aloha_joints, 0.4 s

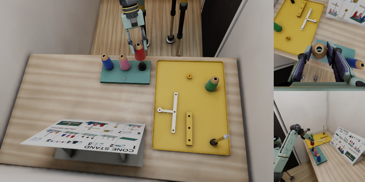R joints 98 90 -48 128 100 -91 -152, 592 -191 209, 57 5 -82, 8 -100 0, 41. Torso joints 617. Base. Camera 1083 -177 938, -37 -6 -93, 12 99 -11
[1.718, 1.563, -0.841, 2.236, 1.752, -1.596, -2.657, 0.34, 0.617, 0.000, 0.000, 0.000]

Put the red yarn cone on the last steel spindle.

[1.767, 1.449, -0.965, 2.343, 1.628, -1.544, -2.665, 0.21, 0.618, 0.000, 0.000, 0.000]
